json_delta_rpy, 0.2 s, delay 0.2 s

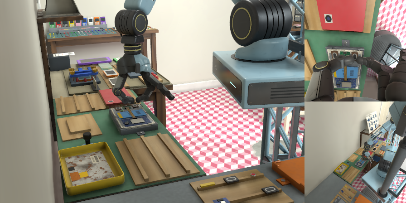R 445 -130 38, 1 0 -100, -97 -25 -1, 4, tips 0 -15 158, 30 124 157, 0 12 160, -30 125 156. Base. Camera 428 1025 442, -4 -94 -33, -100 5 -4

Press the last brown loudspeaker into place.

{"arm": {"position": {"x": 0.0, "y": 0.0, "z": -3.7}, "grip": 0.00, "thumb": {"thumb_x": 0.0, "thumb_y": 2.7, "thumb_z": -0.1}, "middle": {"middle_x": 0.0, "middle_y": -3.6, "middle_z": -0.1}}}
